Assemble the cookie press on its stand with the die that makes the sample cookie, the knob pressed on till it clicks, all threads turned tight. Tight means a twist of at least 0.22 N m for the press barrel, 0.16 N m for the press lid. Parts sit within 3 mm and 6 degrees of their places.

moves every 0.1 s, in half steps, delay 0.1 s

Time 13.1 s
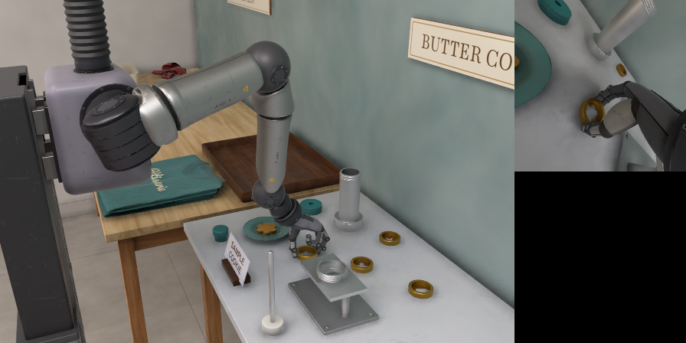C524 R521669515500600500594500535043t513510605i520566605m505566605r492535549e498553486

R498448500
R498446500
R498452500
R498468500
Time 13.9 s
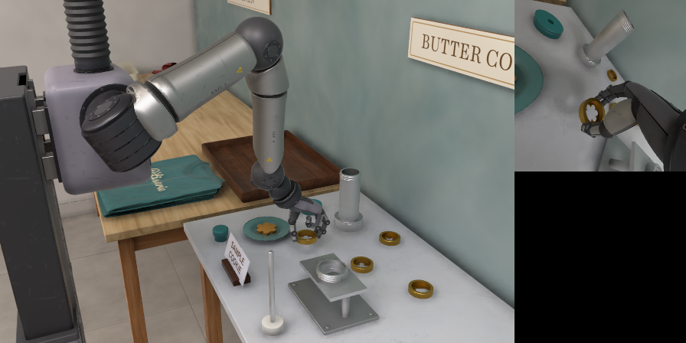C524 R520658515500600500594500535043t513510605i520566605m505566605r492536547e495543484

R501478494500502500500
R504458481500506500500
R510438453500510500500
R513430425500512500500
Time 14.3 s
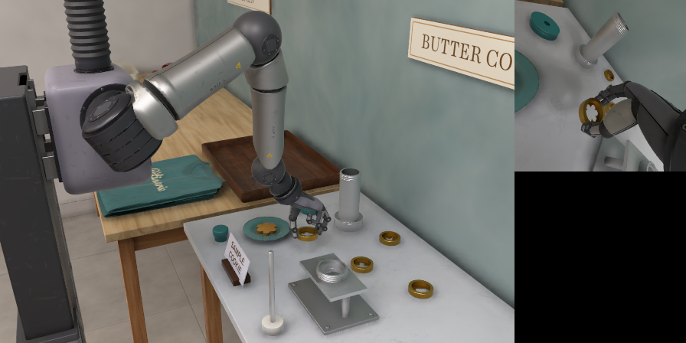C524 R521653512500600500595500532043t513510605i520566605m505566605r492536547e494538482

R520430399500512500500
R522434382500514500500
R526444371500516500500
R525454367500516500500
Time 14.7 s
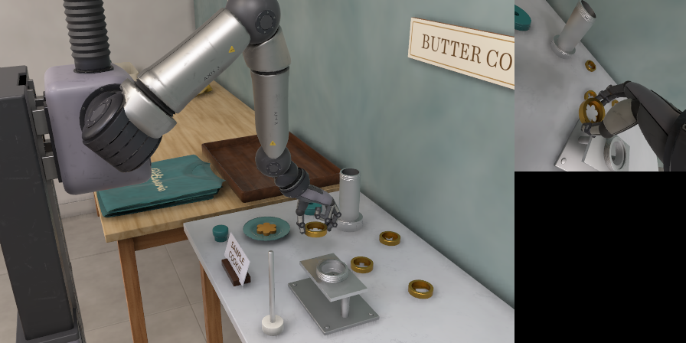C524 R525642494500600500597500525043t513510605i520566605m505566605r492536547e494527467

R522470374500514500500
R521486386500512500500
R515504414498510500500e509504424
R509514442498508500500e513514450
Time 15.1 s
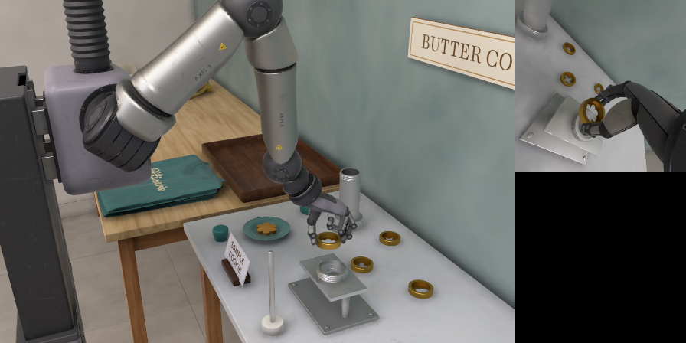C524 R529638474500600500598500518043t513510605i520566605m505566605r492536547e494524450

R503514470
R502508489
hold
hold
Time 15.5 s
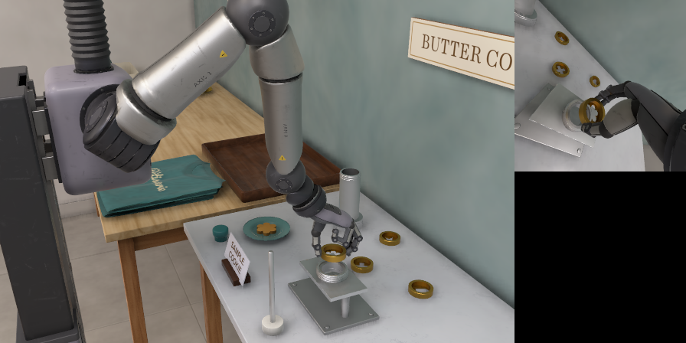C524 R530640470500600500599500516043t513510605i520566605m505566605r492536547e496526447

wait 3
R497498503
R497498505
hold
R499498502
Rm500493499r500501500
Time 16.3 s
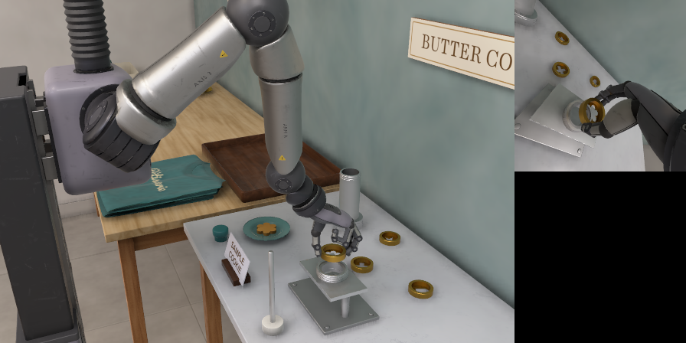C524 R530641470500600500599500515043t513510605i520566605m505566605r492536547e496526447

hold
hold
hold
hold
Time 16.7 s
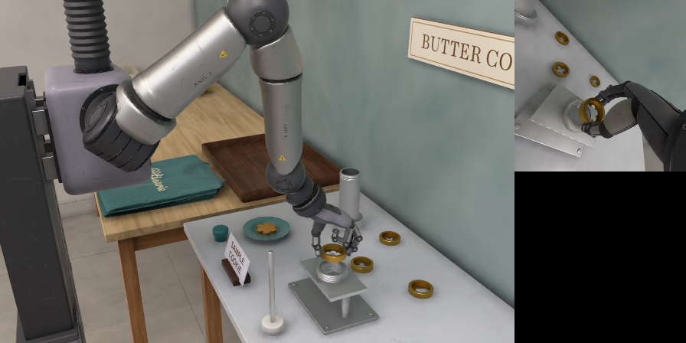C524 R530641470500600500599500516043t513510604i520566606m505566605r492537547e496526447

hold
R497512503
R497526503
R497536503
R499538502
R499532502
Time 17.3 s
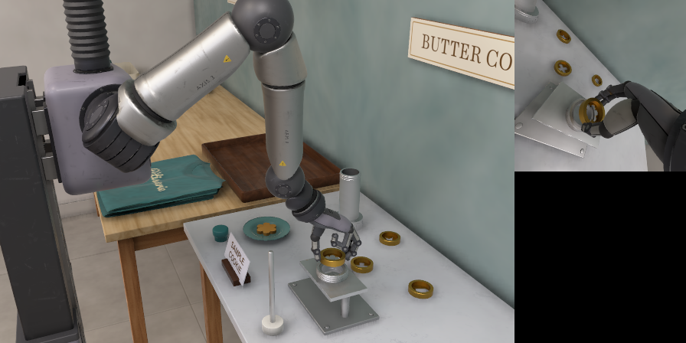C524 R530645470500600500599500515043t513510604i520566606m505566605r492537547e499530447

R499524502
R499512502
hold
hold
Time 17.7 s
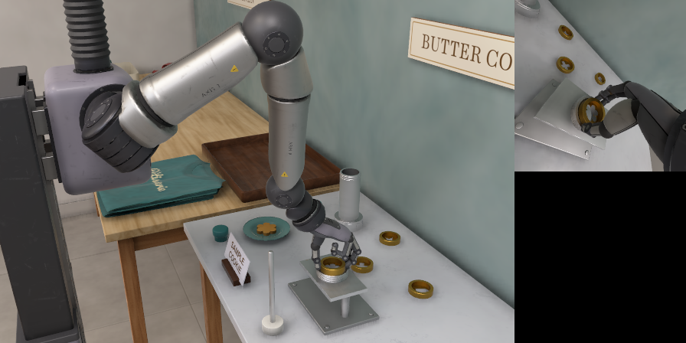C524 R530648471501600500599499516043t513510604i520566605m505566605r492537547e501533447

hold
R498506500t500509499i500495499m500496499
Rt500501500i500500501m500500501
Rt500499500i500502500m500502500
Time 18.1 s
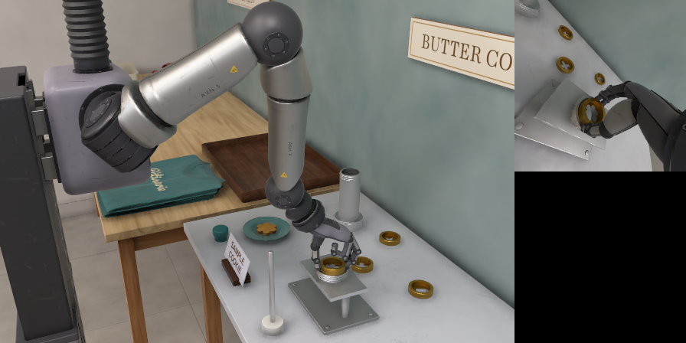C524 R530648471501600500599499516044t512509604i520566605m505566605r492537547e501533447

Rt500498500i500503500m500503500
Rt500497500i500504500m500504500
Rt500494500i500507500m500509501r500499502
Ri500508500m500510501r500499504
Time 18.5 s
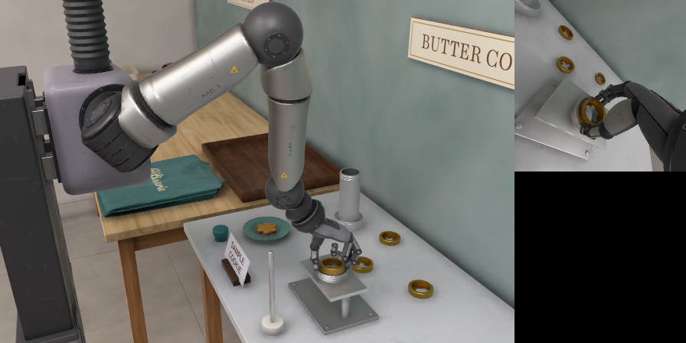C524 R529648471501600500599499516051t512505604i520570606m505568604r492536547e501533447

Rt500498500i500508499m501511501r500499504
Ri500502500m501510501r500499505
Rt500501500m500502500r500499504
Ri500498500m500498500r500499504
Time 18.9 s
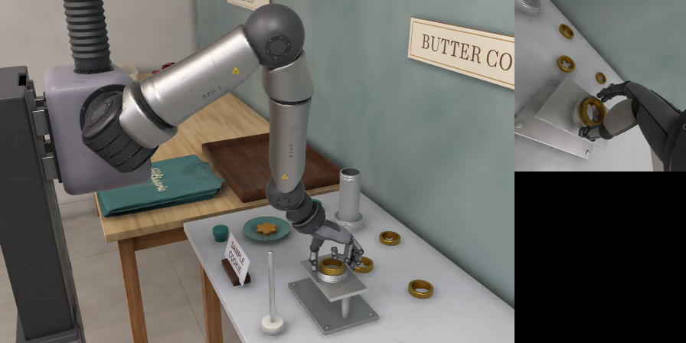C524 R530649470500600500599500516061t512503604i520576605m506578605r492535553e501534447

Rm500497500
Rm500498500
R499498502
Rm500499500
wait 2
R499494502
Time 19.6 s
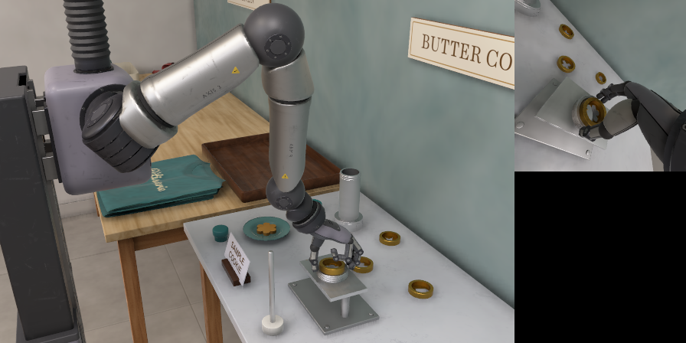C524 R530649471500600500599500515059t512504604i520574605m505575605r492534555e501534448

R499490502t500504500i500495500m500496500
R498490500t500511500i500494500m500489500
Rm500493500
Rt500504500i500495500m500495500
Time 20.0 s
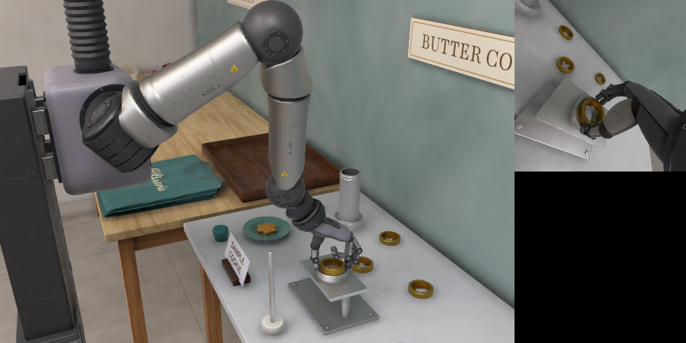C524 R529648470500600500599500515046t512510605i520569605m505568605r492534555e501532448

Rt500498500i500495500m500500499
Rt500503500i500499500m500497499
Rt501509499i500498500m500496499r500500498
R499498502t501514499i500497500m500495500
Rr500500497
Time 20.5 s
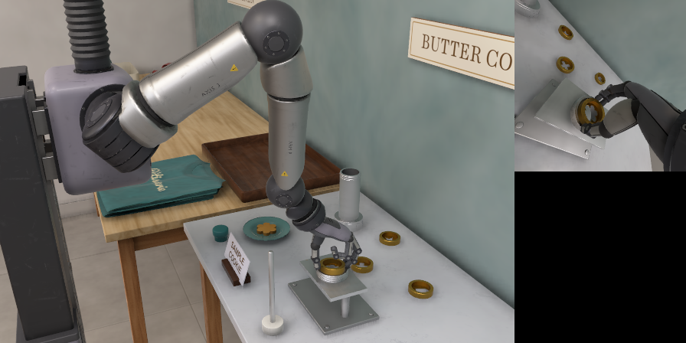C524 R529648470500600500599500515045t513510605i520568605m505567605r492534554e501532447

Ri499494500m500493499
Rr500500498
Rr500500498
Rr500500498
hold
Rt500512498r500500498
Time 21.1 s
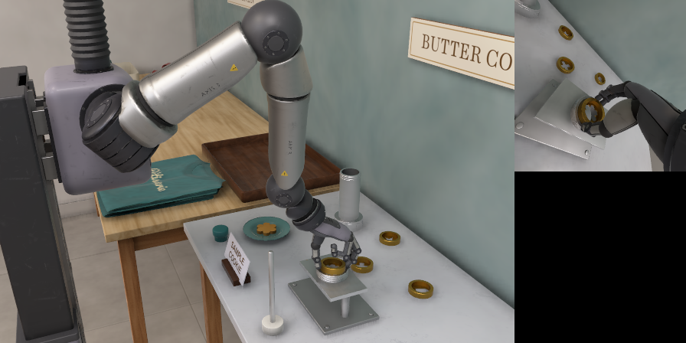C524 R530648471500600500599500516044t513511605i520568606m506567605r492534550e501532448

hold
R497498503
R497500505r500501498
R497502505
hold
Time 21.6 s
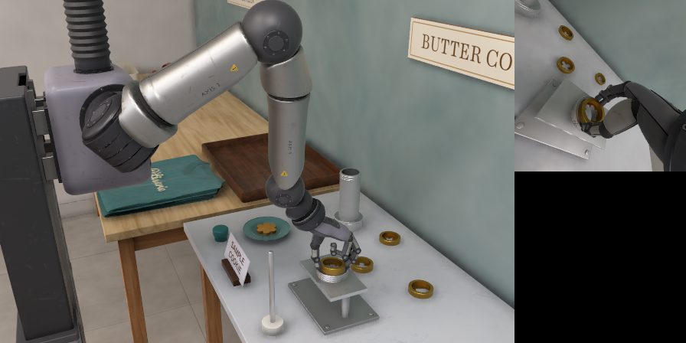C524 R529648471500600500599500515044t513511604i520568606m506567605r492535548e501533448

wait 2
Rt500506500i500497500m500497500
Rt500499500i500499500m500499500
Rt500499500i500502500m500502500
Rt500498500i500503500m500503500
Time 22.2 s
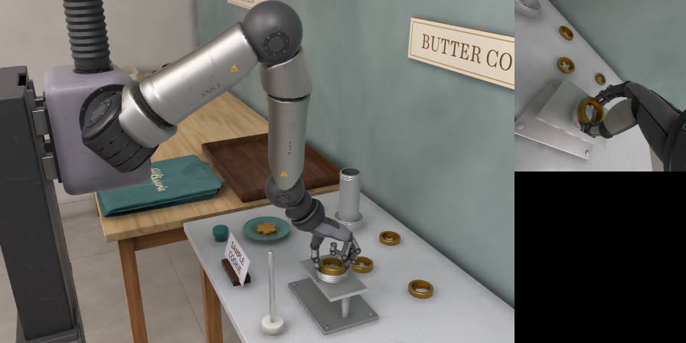C524 R529648471500600500599500515046t513509604i520568606m505567605r492535547e501533448

Rt500497500i500505500m500505500
Rt500495500i500506500m500507500r500499502
Ri500504500m500508500r500499505
Rm500505500r500499506
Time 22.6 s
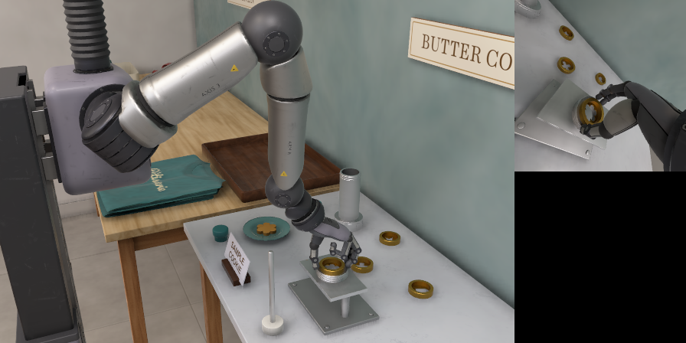C524 R529648471500600500599500515055t513505604i520574606m505573605r492535548e501533448

Rt500499500m500501500
Rm500499500r500500503
Rr500500502
Rr500500502
hold
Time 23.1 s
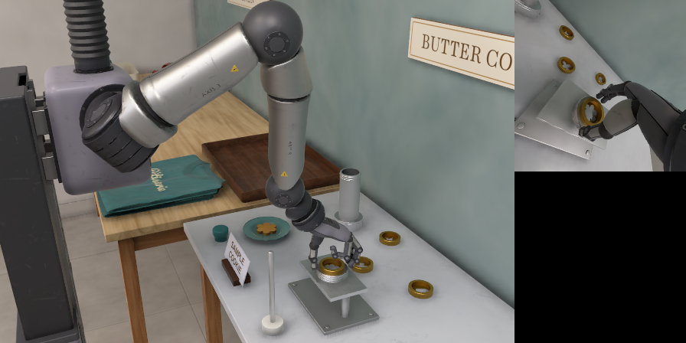C524 R529648471500600500599500516059t513503604i520574606m505575605r492534555e501533448

hold
R499478502
R499456506
R507432531
R514424560500498500500i500501500m500501500
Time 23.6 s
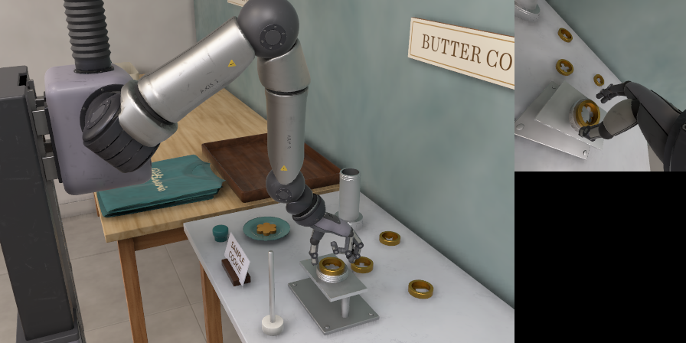C524 R530643472500600500599500515059t513503604i520574606m505575605r492534555e497528449

R524428595
R529438618500496500500t500499500i500502500
R535450632
R532458630
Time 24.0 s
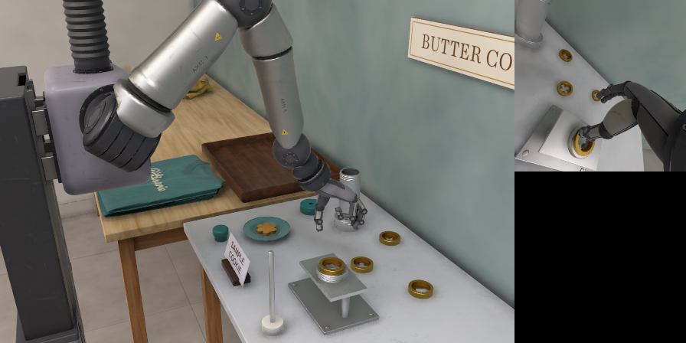C524 R535632489500600500599500517060t512503604i520576606m505576605r492534555e488520466

R522472595500498500500e461504579
R508484554e494504518
R502494518e524502464
Re537504440
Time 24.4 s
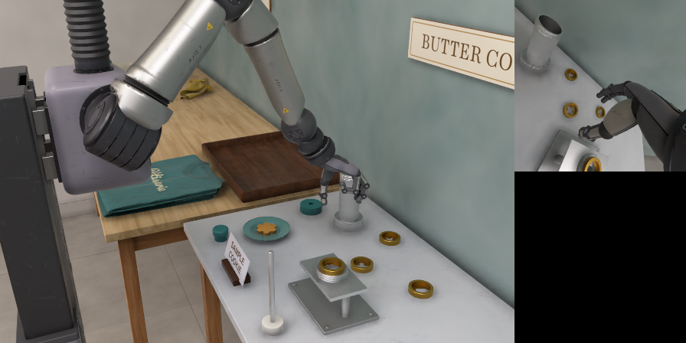C524 R537629502500600499598500518061t513503604i520576606m505576605r492534555e484521474

Re543510428
R499500502t500499500m500501500e544514426
R509492537e527514473
R520482579500498498500i500501500m500501500
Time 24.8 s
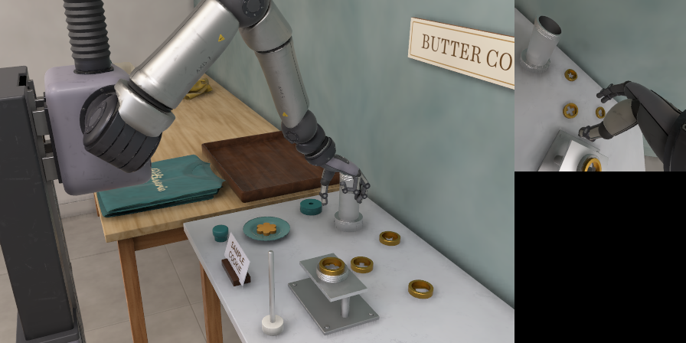C524 R538628502500600500598500518062t512502604i520576606m505576605r492534555e490522464

R532478620500496498500t500499500m500501500
R535476642t500499500m500501500
R534480646502496500500t500499500
R535484642t500499500i500501500m500501500
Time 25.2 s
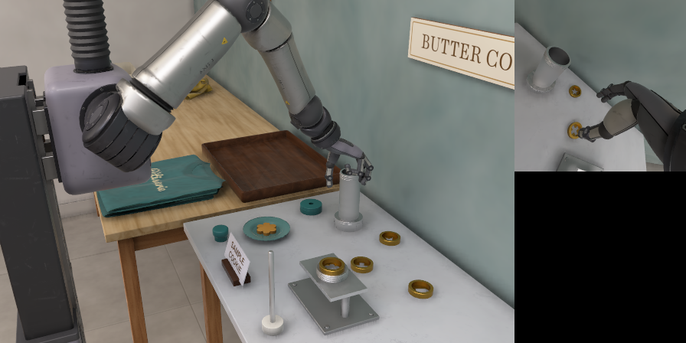C524 R544625523501600499598500519063t512501604i520577606m506577605r492534555e489527477

R533492634502496501500t500499500
R531500624
R525510599500496500500
R516516570
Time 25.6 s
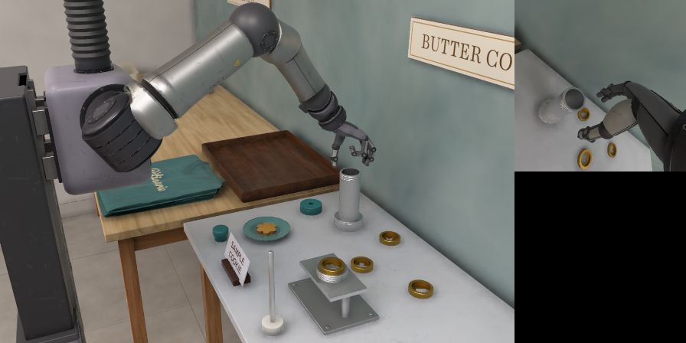C524 R549625543499600500598501521065t512501604i520578606m506578605r492534555e493537482

R509514539
hold
hold
hold
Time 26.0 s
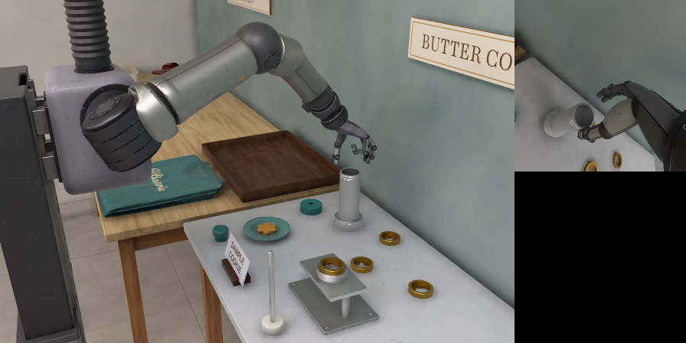C524 R551627549500600500598500522065t512500604i520578606m506578605r492534555e495546487

hold
hold
hold
R498498499
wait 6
R498510499
R497522497
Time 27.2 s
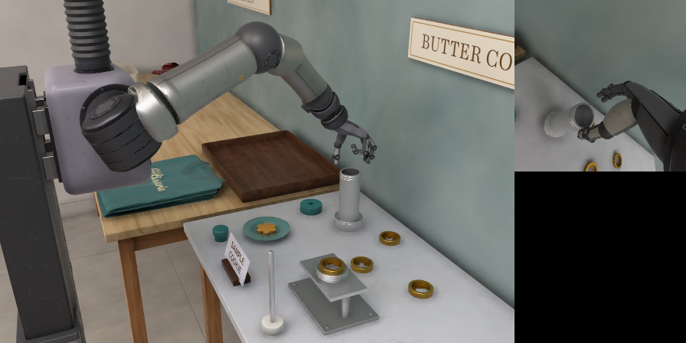C524 R551627549500600500598500522065t512500604i520578606m506578605r492534555e495546487

R497536497
R498542499
R498542499
R498534500
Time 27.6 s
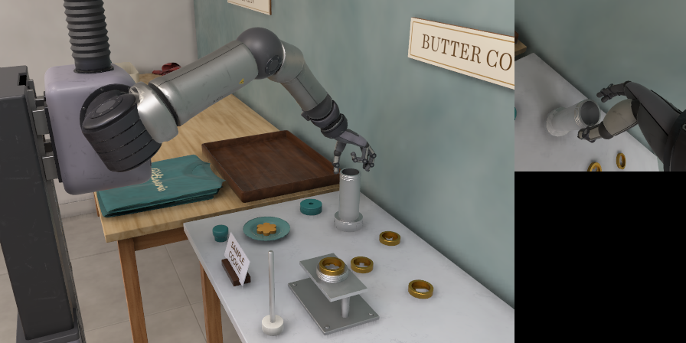C524 R550634549500600500598500522065t512500604i520578606m506578605r492534555e495549488

R498522500
hold
hold
Rt500504500i500498499m500496500
